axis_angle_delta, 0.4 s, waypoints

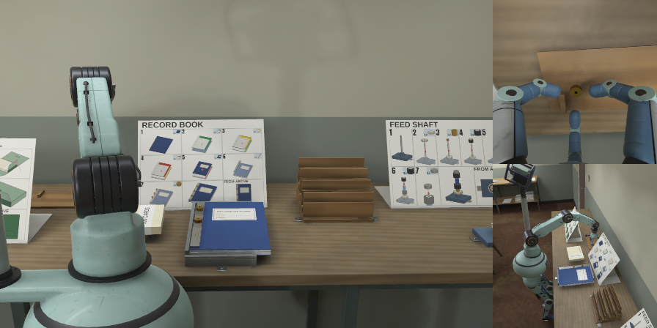R 621 194 34, 0 1 -100, 55 83 1, 46, tips 0 -31 133, 27 16 133, -27 15 132. Base. Camera -915 -233 683, 94 -5 -34, -5 -100 1

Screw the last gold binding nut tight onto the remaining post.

position: 0.3 0.0 -2.1; gripper: 3.2; thumb: 0.0 0.8 0.0; index: -0.8 -0.5 0.0; middle: 0.7 -0.4 0.1
base: 0.0 0.0 0.0
